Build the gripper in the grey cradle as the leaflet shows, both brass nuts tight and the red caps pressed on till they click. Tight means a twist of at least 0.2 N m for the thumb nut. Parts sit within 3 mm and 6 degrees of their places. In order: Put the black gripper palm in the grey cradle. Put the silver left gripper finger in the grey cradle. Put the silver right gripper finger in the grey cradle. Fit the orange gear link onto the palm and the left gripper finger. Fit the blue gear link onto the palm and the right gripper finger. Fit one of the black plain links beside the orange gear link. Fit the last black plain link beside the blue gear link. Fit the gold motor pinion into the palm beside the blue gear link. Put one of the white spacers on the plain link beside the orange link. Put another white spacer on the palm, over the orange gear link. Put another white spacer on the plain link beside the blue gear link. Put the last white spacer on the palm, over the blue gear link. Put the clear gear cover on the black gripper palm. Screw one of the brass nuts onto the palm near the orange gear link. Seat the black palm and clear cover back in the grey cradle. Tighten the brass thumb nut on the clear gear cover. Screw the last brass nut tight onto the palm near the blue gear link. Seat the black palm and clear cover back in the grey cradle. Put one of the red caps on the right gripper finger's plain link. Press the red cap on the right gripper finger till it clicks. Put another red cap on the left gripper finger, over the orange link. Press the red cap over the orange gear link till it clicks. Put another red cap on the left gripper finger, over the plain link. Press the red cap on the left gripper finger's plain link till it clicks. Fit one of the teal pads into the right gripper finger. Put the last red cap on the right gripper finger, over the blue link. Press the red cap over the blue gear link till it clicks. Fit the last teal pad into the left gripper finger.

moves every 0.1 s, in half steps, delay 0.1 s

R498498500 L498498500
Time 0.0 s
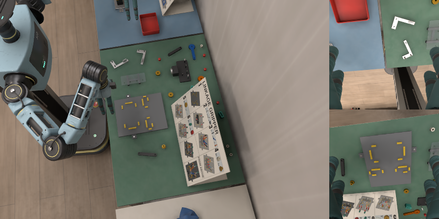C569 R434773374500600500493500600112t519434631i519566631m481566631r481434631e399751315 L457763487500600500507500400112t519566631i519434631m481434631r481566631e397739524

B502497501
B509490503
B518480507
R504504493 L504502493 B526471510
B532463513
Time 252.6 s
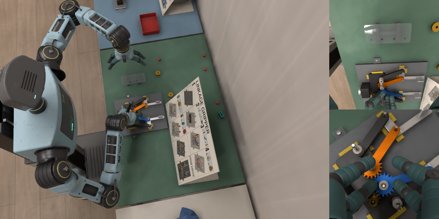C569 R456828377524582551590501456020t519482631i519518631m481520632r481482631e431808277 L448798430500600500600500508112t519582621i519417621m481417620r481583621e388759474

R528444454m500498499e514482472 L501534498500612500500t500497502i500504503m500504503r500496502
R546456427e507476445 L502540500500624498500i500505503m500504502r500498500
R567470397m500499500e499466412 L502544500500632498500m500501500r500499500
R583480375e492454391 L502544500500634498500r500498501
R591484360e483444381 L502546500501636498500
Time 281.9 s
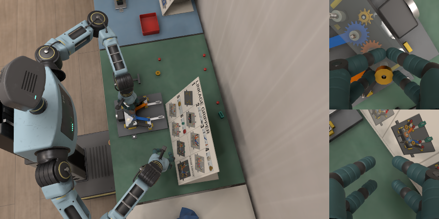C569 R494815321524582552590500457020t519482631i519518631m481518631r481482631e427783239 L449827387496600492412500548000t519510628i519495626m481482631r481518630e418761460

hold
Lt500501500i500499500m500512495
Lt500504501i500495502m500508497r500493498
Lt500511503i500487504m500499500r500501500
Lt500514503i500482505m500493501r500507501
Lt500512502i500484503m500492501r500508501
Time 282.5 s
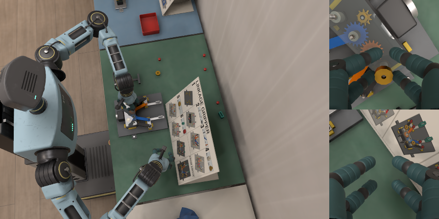C569 R494815321524582552590500457020t519482631i519518631m481518631r481482631e426783239 L449827387496600492413500549013t519517630i519488629m481481631r481519630e418761460

Lm500493500
Lm500497500
Lr500501500
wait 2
L500498500500498500500
L502498500500482500500
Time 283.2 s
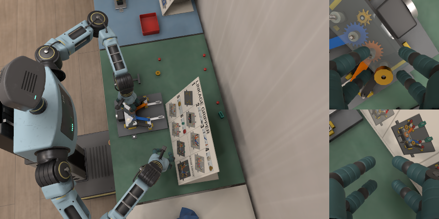C569 R494815321524582552590500457020t519482631i519518631m481518631r481482631e426783239 L449827387496600492413500549035t519526631i519474631m481474631r481526631e418761460

L504498499500458500500
L510500498502418500500
L514500499502382500500
L517500502500358500500e496508501
L517500504500346498500e496508501
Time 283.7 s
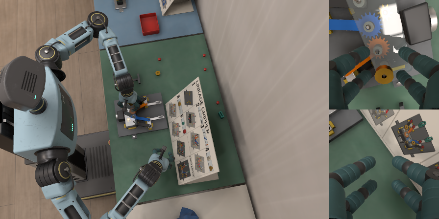C569 R494815321524582552590500457020t519482631i519518631m481518631r481482631e426783239 L451827387499600492400500504035t519526631i519474631m481474631r481526631e418762460

L516498508500342498500e496508501
L515498513500340498500e498510499
L512500516500340498500
L509500518500338500500
L505500521500338500500
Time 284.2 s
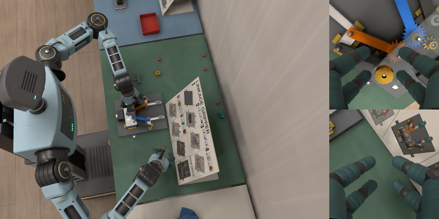C569 R494815321524582552590500457020t519482631i519518631m481518631r481482631e426783239 L455827389507600496449500414035t519526631i519474631m481474631r481526631e417764460

L499500521500340500500
L495498522501340498500
L491498521502340500500
L486498518502340500500
L483500514500340500500e499518494
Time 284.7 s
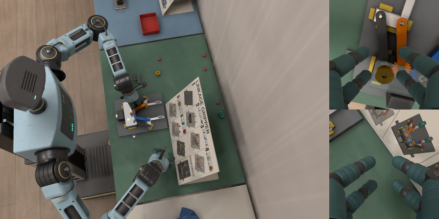C569 R494815321524582552590500457020t519482631i519518631m481518631r481482631e426783239 L455827394507600504554500416035t519526631i519474631m481474631r481526631e416768459

L480500511500340500500e499518494
L479500507502338500500e499518494
L478500503502338500500
L477500497502340500500
L478500493500340500500
